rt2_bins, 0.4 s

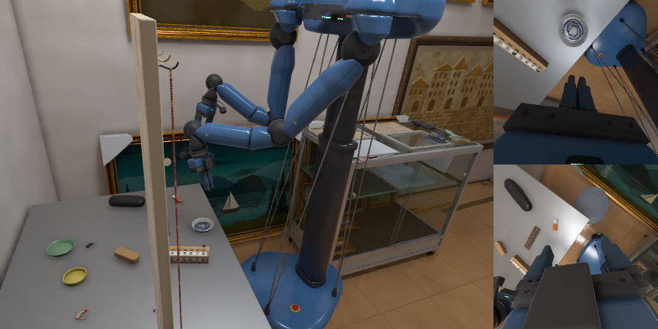R 382 -362 315, 23 -10 -97, -78 -61 -12, 94. L 472 -37 202, -16 29 -94, -94 -34 6, 7. Camera 862 958 823, -44 -79 -44, -89 46 6

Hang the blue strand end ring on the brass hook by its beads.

0 128 128 128 128 128 128 0 132 116 126 130 118 144 232
